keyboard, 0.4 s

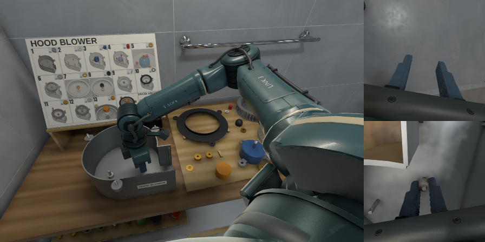R -133 469 325, -1 100 0, 44 0 -90, 16. L -179 916 -458, 34 90 -27, 2 -29 -96, 41. Base. Head -40 40. Camera 1312, 0 64 77, 100 0 0

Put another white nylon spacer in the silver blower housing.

R> f10 x7
